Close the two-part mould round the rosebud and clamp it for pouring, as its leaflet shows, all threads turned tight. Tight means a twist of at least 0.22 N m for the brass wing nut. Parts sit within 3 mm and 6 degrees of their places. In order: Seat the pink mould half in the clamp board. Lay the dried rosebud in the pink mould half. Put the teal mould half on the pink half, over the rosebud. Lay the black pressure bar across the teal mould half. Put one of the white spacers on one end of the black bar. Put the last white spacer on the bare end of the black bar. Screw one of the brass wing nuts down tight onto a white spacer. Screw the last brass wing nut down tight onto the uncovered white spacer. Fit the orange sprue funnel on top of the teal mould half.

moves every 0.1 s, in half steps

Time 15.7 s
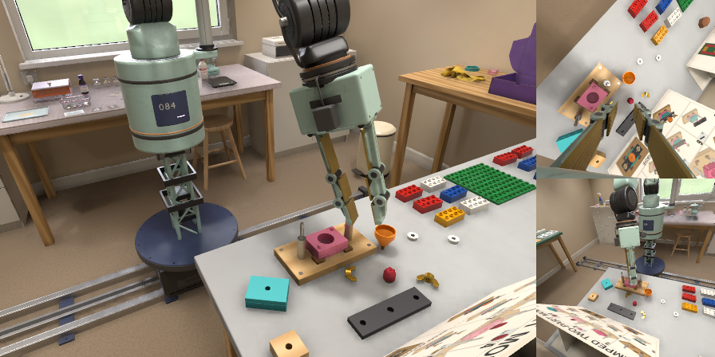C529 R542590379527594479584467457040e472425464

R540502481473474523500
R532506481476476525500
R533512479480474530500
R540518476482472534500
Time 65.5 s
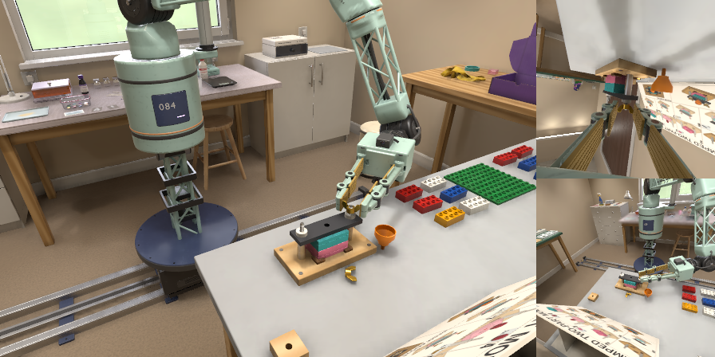C529 R542599399446509416584499446037e536489499

R500502500
hold
hold
R500502500502500501512
hold
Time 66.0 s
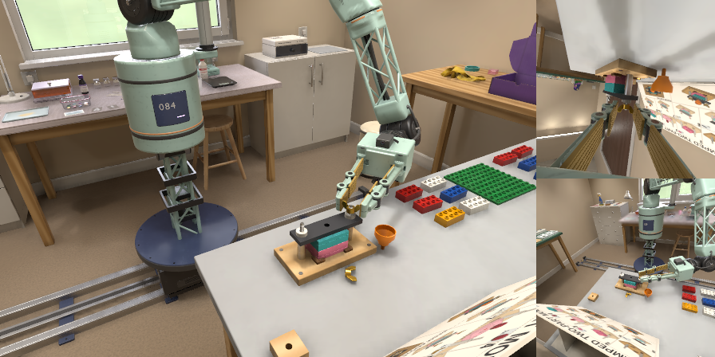C529 R542599399446508416584499446037e536490499

hold
hold
R500498500505500496500
R500494500518500488500
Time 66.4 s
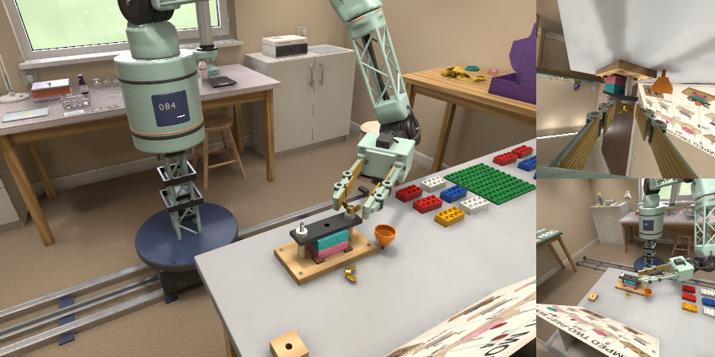C529 R542599399446509416584500446050e536489499

R500486500531502480500
R500484500542502473500
R500488500550502469500
R499488502555502465500
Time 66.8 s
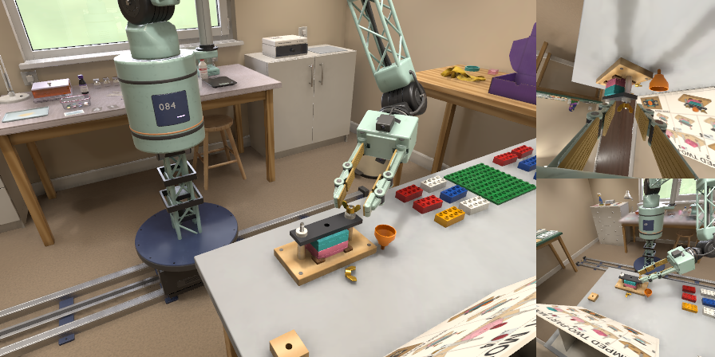C529 R542597399450539422584499446050e529465498

R499488502556502463500
R502488501559502463500
R501488503560500461500
R503488499556500463500
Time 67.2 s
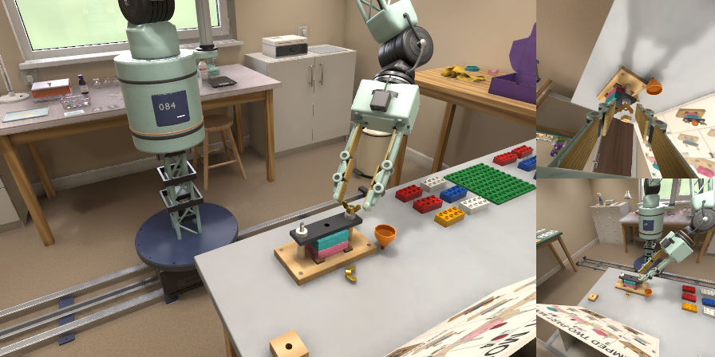C529 R542595400464575444584500446050e513440492

R500488500548502468500
R503492499546502471500
R502490501543500471500
R501488498543500471500
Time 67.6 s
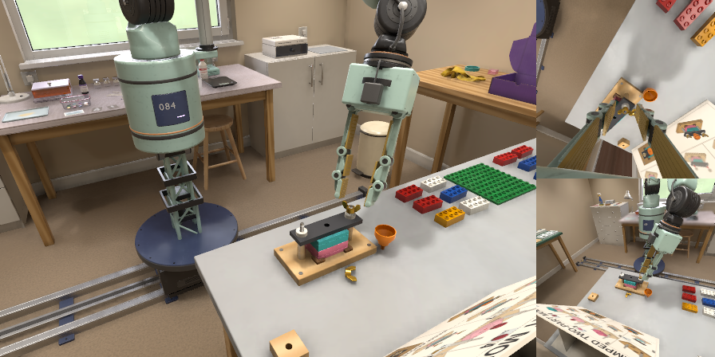C529 R542593400478592467584500445050e499430483

R500490500541500472460
R503490499541500472460
R503488502536500476460
R503492499523500484500
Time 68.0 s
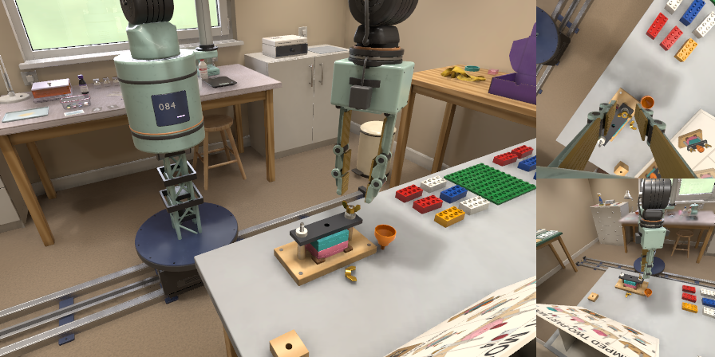C529 R543590401497600496584500445041e487429473

R500500500509500494460
hold
hold
hold
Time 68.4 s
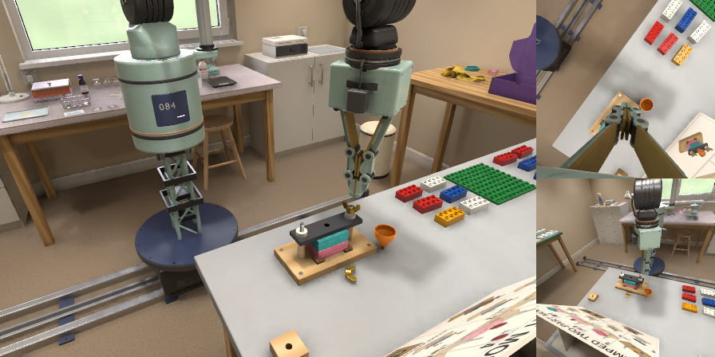C529 R543590401500600500584500445000e486429471

hold
R500500500
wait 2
R510514492
R518526483
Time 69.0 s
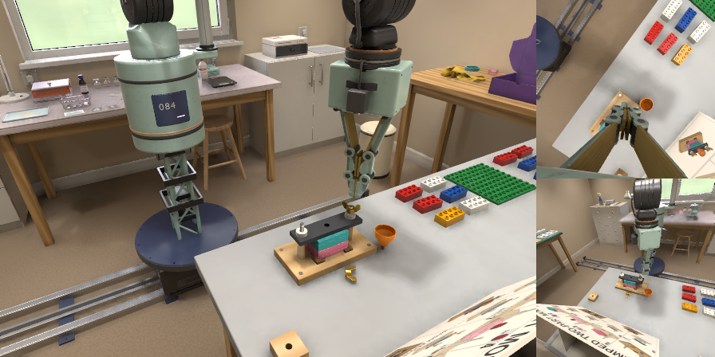C529 R543590400500600500584500445000e486430470

R520526475
R508508467500498500500
R490498454499490497500
R474500446499480497500
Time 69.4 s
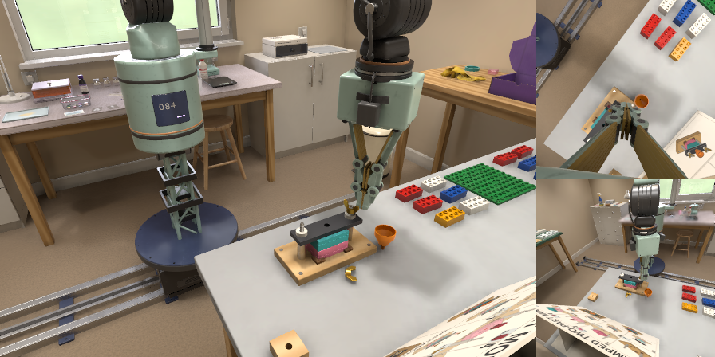C529 R545594394499600501585501448000e487438466

R469500457498476499500
R469500481498474499500
R462502503498474499500
R452500514497476501500
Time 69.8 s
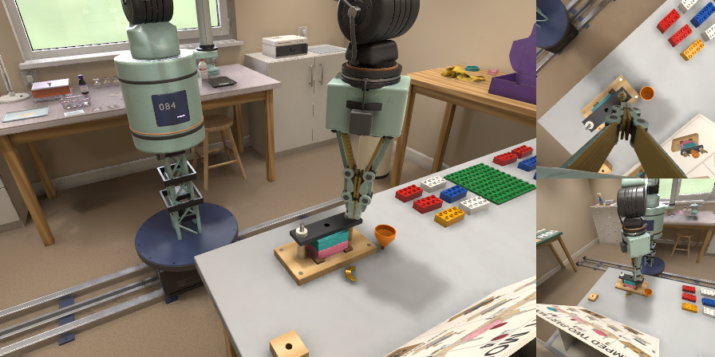C529 R539594388500600501592500462000e482437463

R461500522499476502500
R478500529500474500500
R495500543502474501500
R507498558501476503500
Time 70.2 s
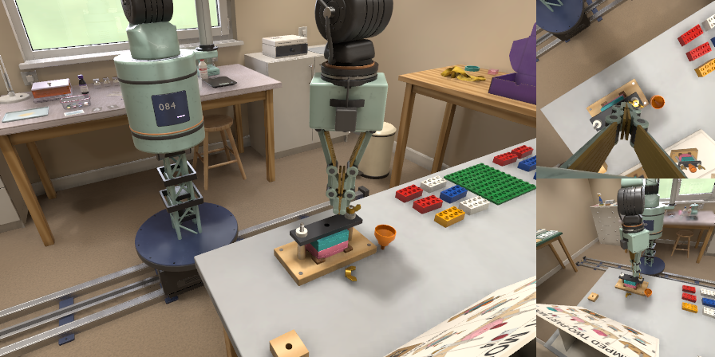C529 R533594392501600499598499479000e480431465

R517498553501476503500
R525500531502474501500
R535500512502474501500
R547502503502476501500
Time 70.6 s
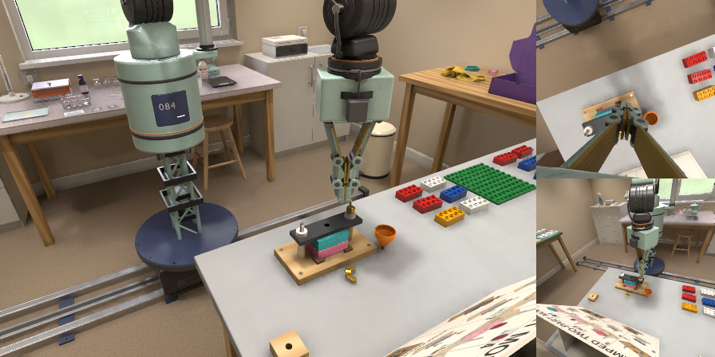C529 R537594401500600499600500500000e484429470

R547502495502476501500
R534502482501474498500
R520500460501474498500
R512500443499476497500
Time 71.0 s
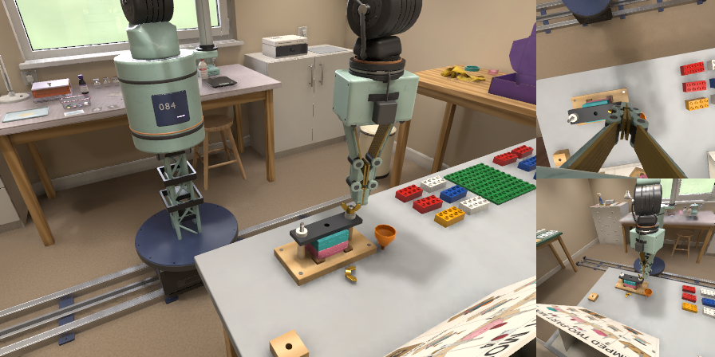C529 R544594399499600500599501516000e488435468

R505502446499476497500
R489502463498474499500
R472498474498474499500
R459500479498476499500
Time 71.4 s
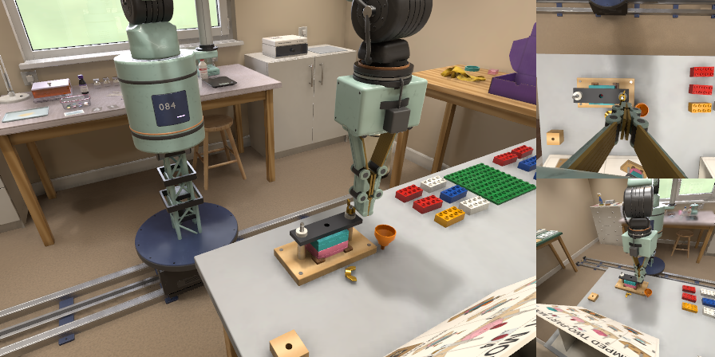C529 R544594390499600501594500534000e486439464

R456500487498476499500
R462502506498476499500
R467500531498476499500
R468498548500474500500
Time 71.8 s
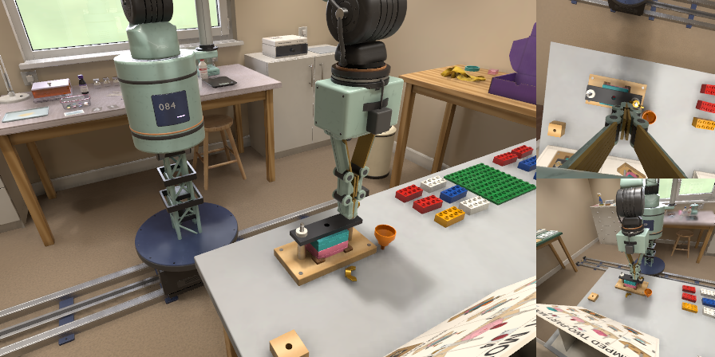C529 R536594389500600500586500551000e481434464

R476498549501474503500
R497500537501476503500
R518502534502476501500
R533500534502476501500
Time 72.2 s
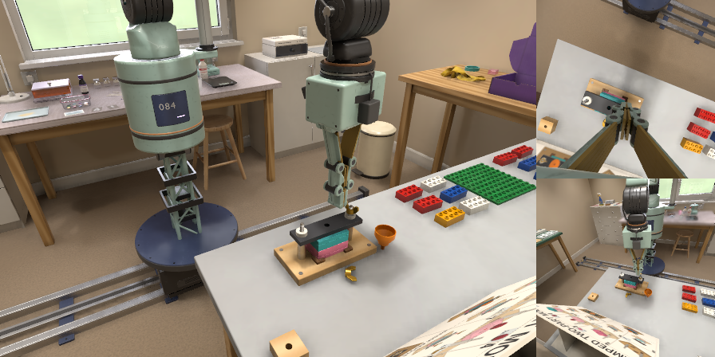C529 R532594398500600499576500565000e481429468

R537500527502474501500
R538500509502474501500
R540500484502476501500
R548500468500476500500
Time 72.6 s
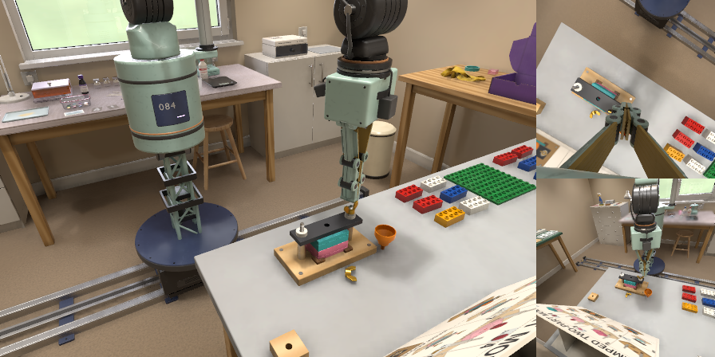C529 R541594401499600500560500580000e486431469

R540502462501474498500
R516502465499474497500
R494502459499476497500
R483500454497476498500
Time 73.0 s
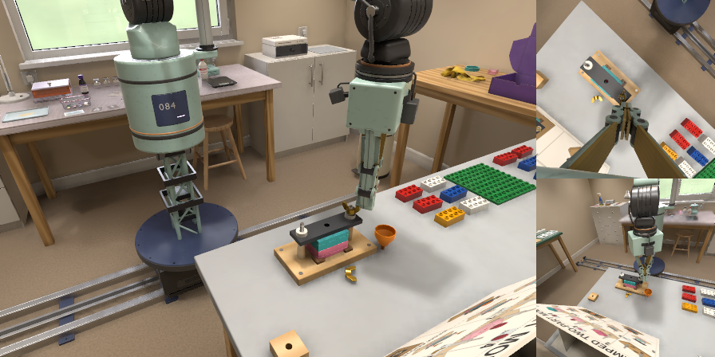C529 R545594394499600501544499590000e488438466

R476500460497476498500
R469500481499476497500
R457500500498474499500
R443502512500474500500
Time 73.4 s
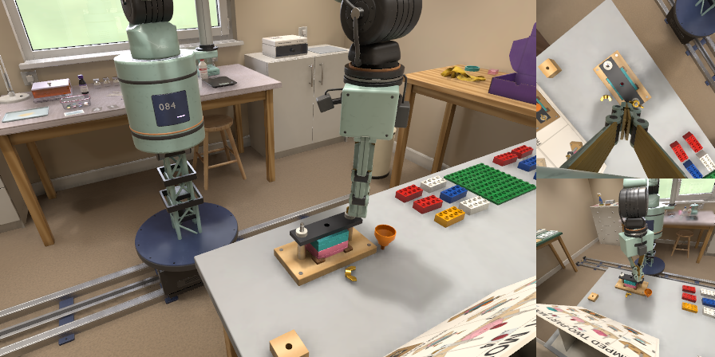C529 R539595388500600500527500596000e483437463

R451500522500476500500
R472498524500476500500
R490500537501476503500
R499498548501474503500
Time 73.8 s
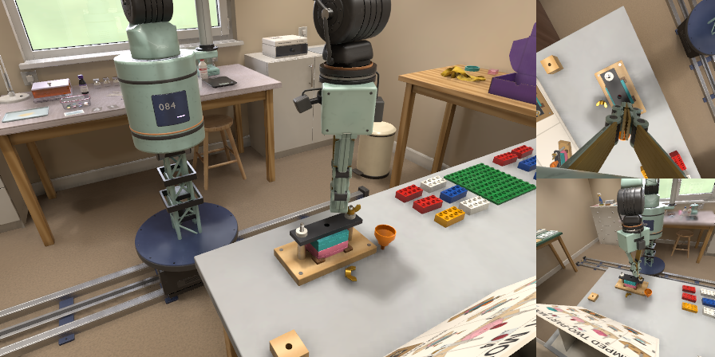C529 R532595394501600499510500600000e480431465

R511500544501474503500
R522500532502476501500
R542502516503476502500
R557500509502474501500
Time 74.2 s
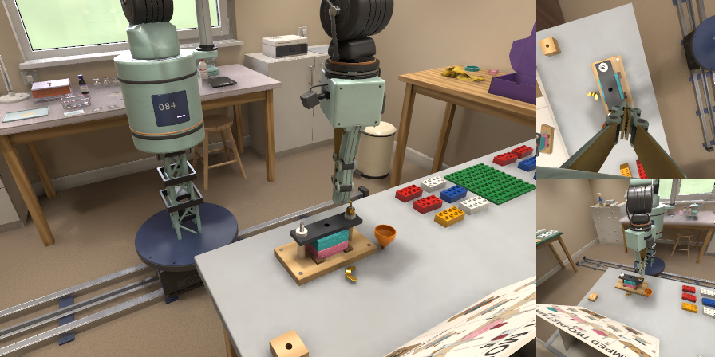C529 R536595400500600500491500600000e483429469

R556502499502474501500
R538502487500476500500
R521502466501476498500
R516500455499474497500
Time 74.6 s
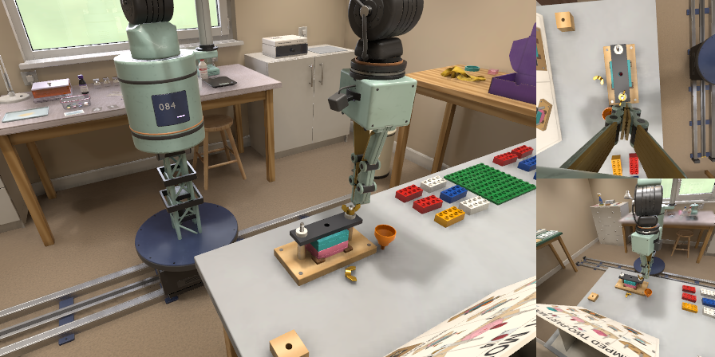C529 R545595398499600501473499596000e488435468

R507500454499474497500
R490502464498476499500
R468500469498476499500
R451502472498476499500
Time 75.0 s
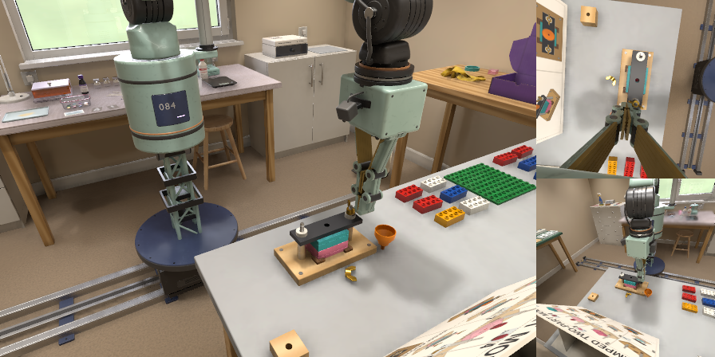C529 R544595390499600501455499589000e486439464

R449500482498476499500
R460500499498476499500
R468500522498474499500
R468500536499474502500
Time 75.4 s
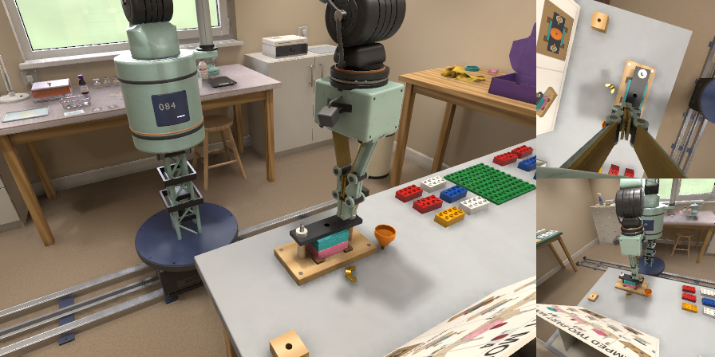C529 R535595389501600500442500581000e481435463

R476500539501474503500
R497498537502476501500
R522500539502476501500
R536500546501474503500
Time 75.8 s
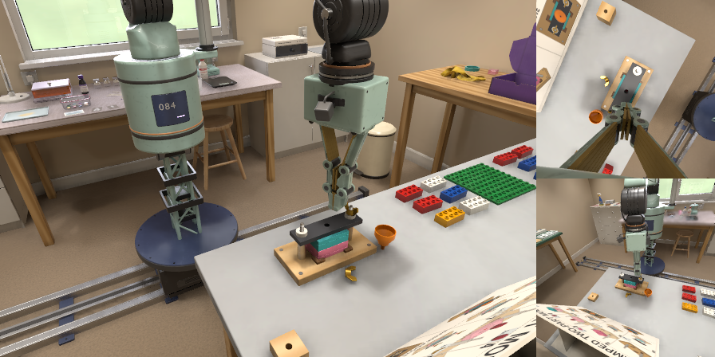C529 R533595397501600499426501568000e481429467

R541500535501474503500
R532500517502478501500
R518500502503486499500
hold
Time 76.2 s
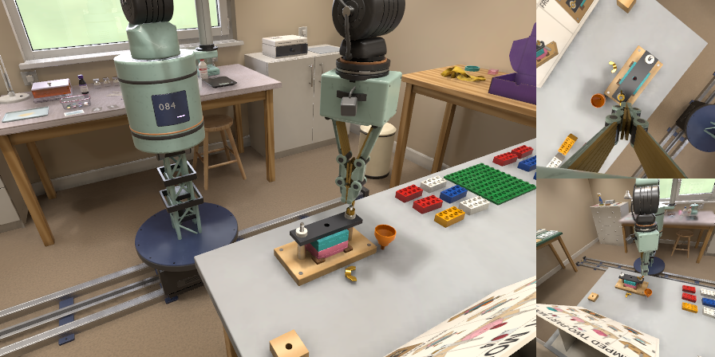C529 R539595402500600499417500556000e485430470

hold
hold
R500490500
R498480496500500500522
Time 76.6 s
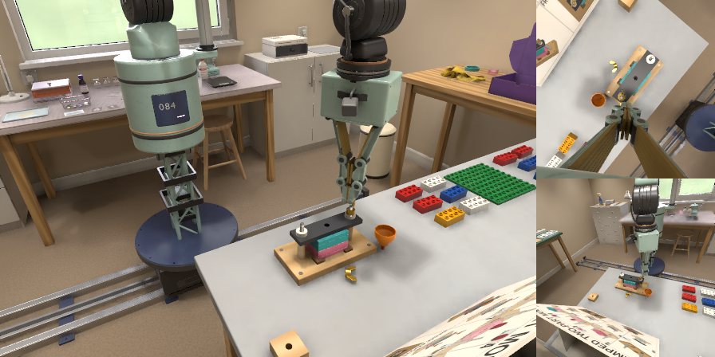C529 R540595402500600500416500555000e485430470

R496480473
R495490451
R496506459
R498514484500500500490
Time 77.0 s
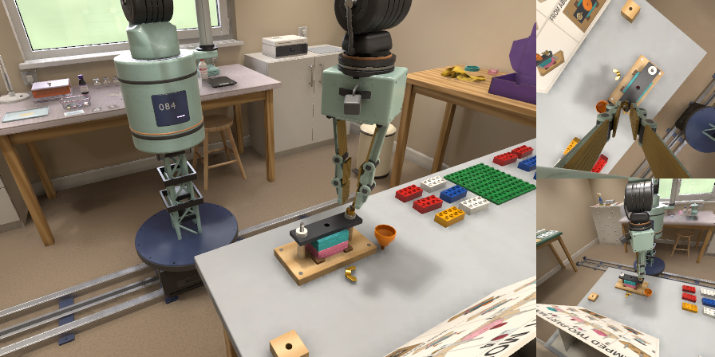C529 R539592395500600500416500555022e483432467

R500516500
R500514500498506499500
R500508500498534499500
R500504500500564500500
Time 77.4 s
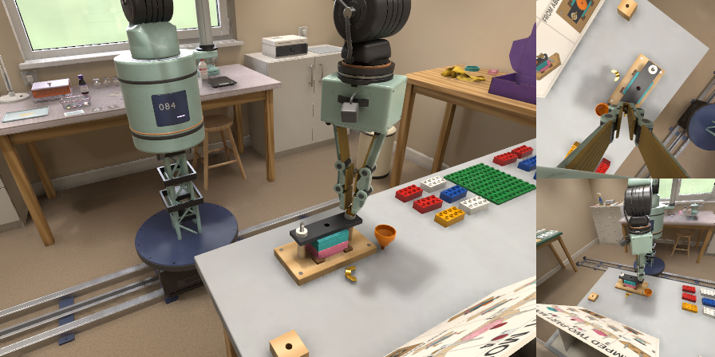C529 R539595395500600500422500563012e484434466

R499500502500580500500
R500500500500584500500
R500500500500582500500
R500500500500582500500
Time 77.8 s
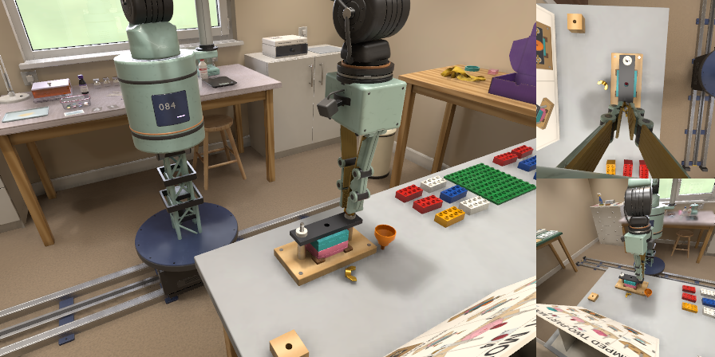C529 R539595395500600500464500593012e484434466

R500500500500582500500
R500500500500584500500
R500500500500584500500
R500500500500582500500
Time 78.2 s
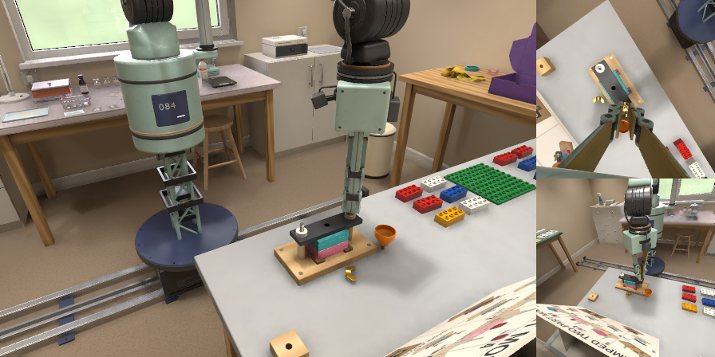C529 R539595395500600500531500595012e484434466

R500500500500582500500
R500500500500582500500
R500500500500580500500
R500500500500576500500
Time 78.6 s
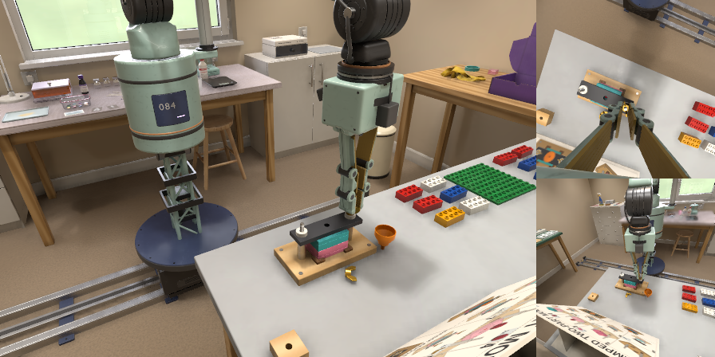C529 R539595395500600500579500561014e484434466

R500500500500562500500
R500500500500546500500
R500500500501528498500
R500500500501512498495
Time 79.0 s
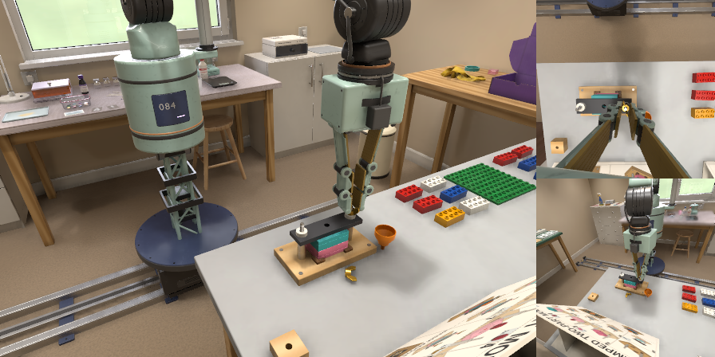C529 R539595395500600500595500531016e484434466

hold
hold
hold
hold
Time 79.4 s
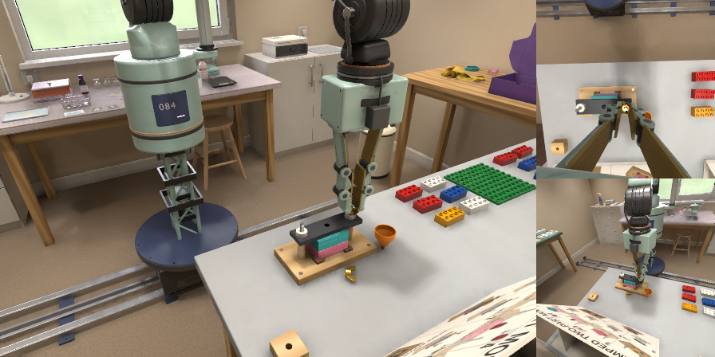C529 R539595395500600500595500531016e484434466

R500500500500502500511
hold
hold
hold
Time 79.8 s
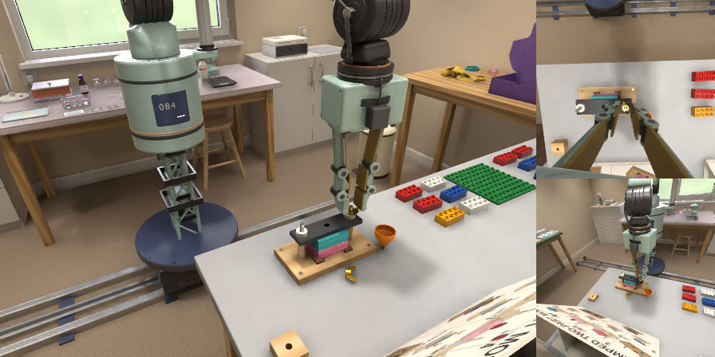C529 R539595395500600500595500530028e484434466

hold
hold
R501478491500498500519
R500458478502492501500
R503454453502480504500
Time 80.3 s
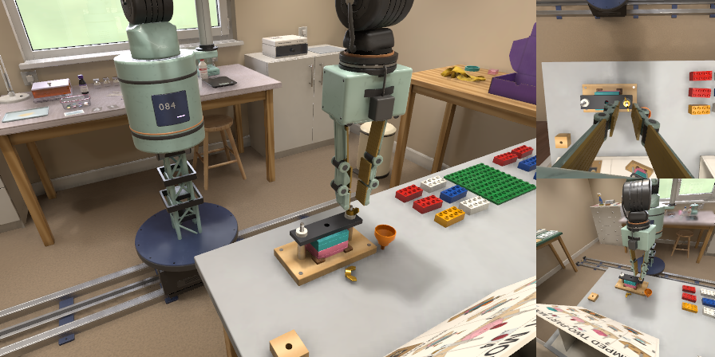C529 R539589392500600500594500534036e483432466

R505474428504466505500
R507498418504456505500
R506516420504450505500
R504540433504448505500
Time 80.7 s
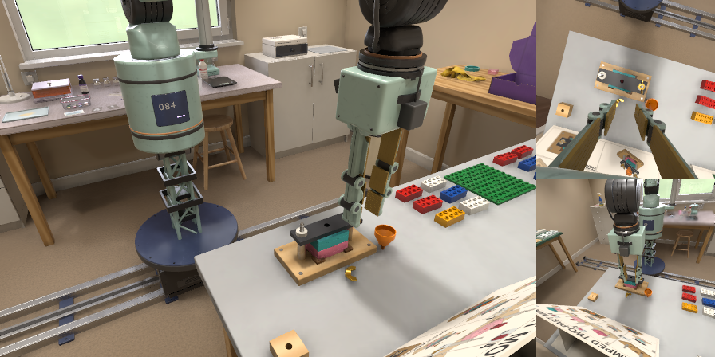C529 R540588376495600503578502562047e483446459

R501566448505448503500
R500582468503450502500
R501586484503456502500
R502576494501470503500
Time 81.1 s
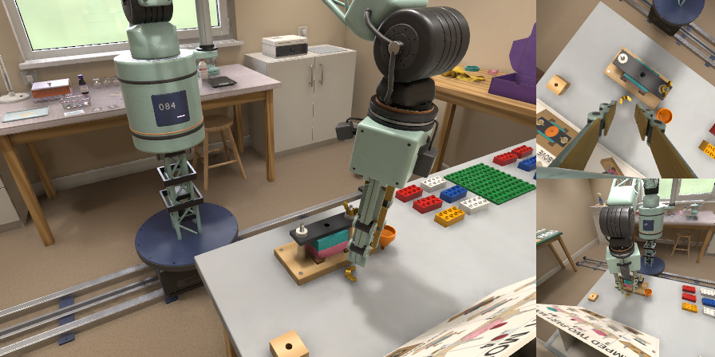C529 R540602370492599506556500583047e486466452

R501562498499482502500
R500532500
hold
hold
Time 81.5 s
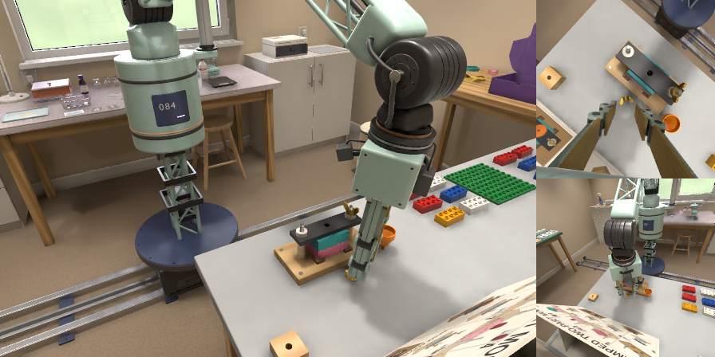C529 R541610370490599505549500587047e488473451

hold
R499518502500498500500
R498532503500496500500
R498540503
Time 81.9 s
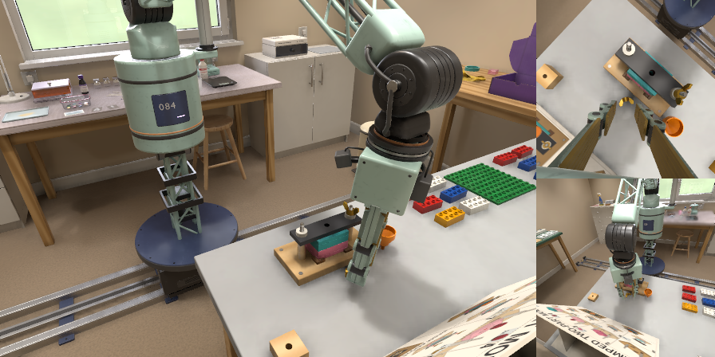C529 R540615370490599505548500588047e488474451

R499530502
R500516500
hold
hold
